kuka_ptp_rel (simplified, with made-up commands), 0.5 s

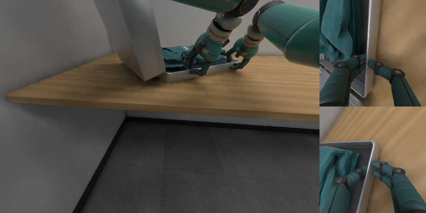R joints 79 9 28 49 -13 -60 129, 808 -258 30, 68 -8 -73, -54 -74 -42, 4, tips 0 -16 144, 12 5 146, -12 5 145. L joints 105 9 -77 50 -128 84 -76, 648 -48 32, 47 25 -85, -66 -53 -53, 0, tips 0 -3 139, 12 -18 148, -12 -17 148. Torso joints 420. Base. Head 8 34. Camera 189 16 170, 82 11 -56, 14 -99 0

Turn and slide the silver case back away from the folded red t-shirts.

R: PTP_REL {A1 0.06, A2 -0.22, A3 -0.23, A4 -0.06, A5 -0.39, A6 0.03, A7 0.34}
R: GRIP(0.0)
R: SET_thumb({thumb_x 0.0, thumb_y 1.7, thumb_z -0.6})
R: SET_index({index_x 0.0, index_y 1.1, index_z -1.0})
R: SET_middle({middle_x 0.0, middle_y 1.1, middle_z -0.2})
L: PTP_REL {A1 -0.23, A2 0.75, A3 0.06, A4 0.99, A5 0.00, A6 0.00, A7 0.23}
L: GRIP(0.2)
SET_base({forward -0.2, left -0.8, turn_left -0.04})
